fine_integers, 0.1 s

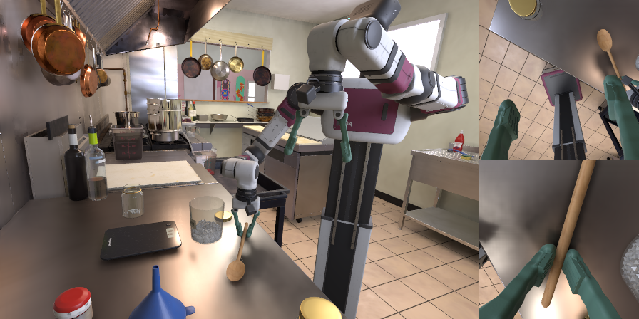R 323 -313 18, 2 1 -100, 26 -96 0, 11. L 507 -94 350, 0 0 -100, 0 -100 0, 100. Camera 1046 -39 456, -90 -37 -24, -39 92 4
32286,-31251,1822,-31090,-4153,-385,1068,50737,-9406,35004,31410,9,4,10000

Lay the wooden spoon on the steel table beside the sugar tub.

32321,-31253,1846,-31091,-4152,-376,2778,50787,-9386,34988,31408,10,0,10000
